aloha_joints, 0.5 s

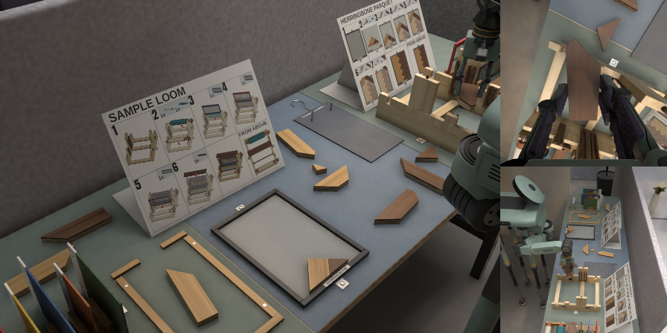R joints 114 110 -67 102 -65 108 -118, 453 -375 1010, -1 0 -100, 91 41 -1, 43. Torso joints 586. Base. Camera -23 865 1677, 58 -54 -62, -68 -73 0
[1.991, 1.914, -1.173, 1.780, -1.130, 1.876, -2.065, 0.36, 0.586, 0.000, 0.000, 0.000]

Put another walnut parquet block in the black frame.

[1.991, 1.905, -1.023, 2.086, -0.944, 1.862, -2.138, 0.28, 0.586, 0.000, 0.000, 0.000]
